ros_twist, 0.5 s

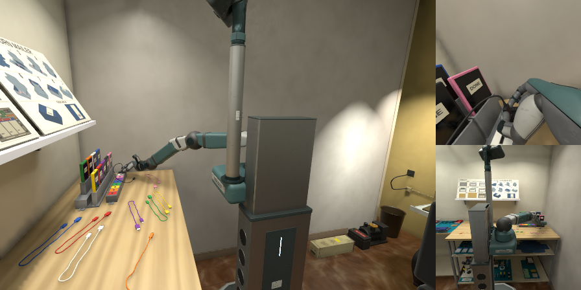R 640 654 50, 7 90 -43, 100 -6 5, 5, tips 18 33 107, 18 60 108, 6 45 63. Base. Camera -778 461 501, 93 -30 -20, -30 -95 3

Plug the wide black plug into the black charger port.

twist: {linear: {x: 0.000, y: 0.001, z: 0.013}, angular: {x: 0.00, y: 0.00, z: 0.00}}
gripper: {position: 0.009}
thumb: {thumb_x: 0.000, thumb_y: -0.003, thumb_z: 0.000}
index: {index_x: 0.000, index_y: 0.005, index_z: 0.000}
middle: {middle_x: 0.000, middle_y: -0.004, middle_z: 0.013}
cmd_vel: {linear: {x: 0.000, y: 0.000}, angular: {z: 0.000}}
